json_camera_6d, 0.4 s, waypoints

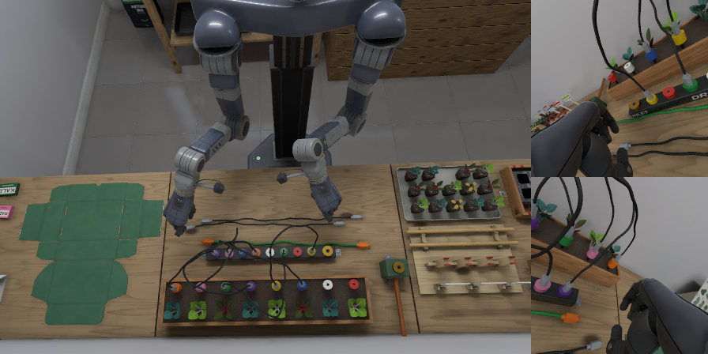R -251 149 1041, -5 47 88, -38 81 -45, 14, tips 17 27 106, 17 67 108, 6 44 74, -10 40 66, -22 39 60. L 186 108 1063, 16 43 89, -41 -79 46, 14, tips 17 -27 106, 17 -67 108, 6 -43 74, -10 -40 66, -22 -39 59. Base. Camera 1143, -5 -37 -93
{"right": {"position": [-0.251, 0.149, 1.041], "rotation": [0.924, 0.357, -0.138, -0.379, 0.810, -0.447], "gripper": 0.014, "thumb": [0.017, 0.027, 0.106], "index": [0.017, 0.067, 0.108], "middle": [0.006, 0.044, 0.074], "ring": [-0.010, 0.040, 0.066], "little": [-0.022, 0.039, 0.060]}, "left": {"position": [0.186, 0.108, 1.063], "rotation": [-0.900, 0.432, -0.053, -0.407, -0.791, 0.457], "gripper": 0.014, "thumb": [0.017, -0.027, 0.106], "index": [0.017, -0.067, 0.108], "middle": [0.006, -0.043, 0.074], "ring": [-0.010, -0.040, 0.066], "little": [-0.022, -0.039, 0.059]}, "base": [0.000, 0.000, 0.000]}

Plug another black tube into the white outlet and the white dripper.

{"right": {"position": [-0.234, 0.138, 1.071], "rotation": [0.906, 0.302, 0.297, -0.159, 0.892, -0.423], "gripper": 0.014, "thumb": [0.018, 0.026, 0.106], "index": [0.017, 0.068, 0.107], "middle": [0.006, 0.044, 0.073], "ring": [-0.010, 0.040, 0.066], "little": [-0.022, 0.039, 0.060]}, "left": {"position": [0.260, 0.110, 1.068], "rotation": [-0.840, 0.376, 0.391, -0.202, -0.886, 0.417], "gripper": 0.014, "thumb": [0.017, -0.027, 0.106], "index": [0.017, -0.068, 0.108], "middle": [0.006, -0.043, 0.074], "ring": [-0.010, -0.040, 0.066], "little": [-0.021, -0.040, 0.059]}, "base": [0.000, 0.000, 0.000]}
